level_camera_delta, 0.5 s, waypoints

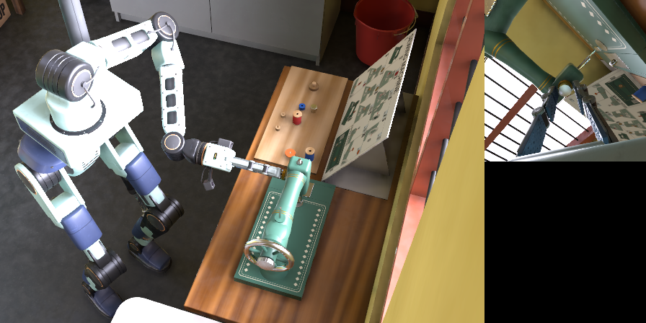R 54 1408 1027, 95 0 -32, 17 84 52, 34. Base. Camera 1547, -2 80 60, 100 2 0

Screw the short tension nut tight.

R500500500500500500479 B500500500
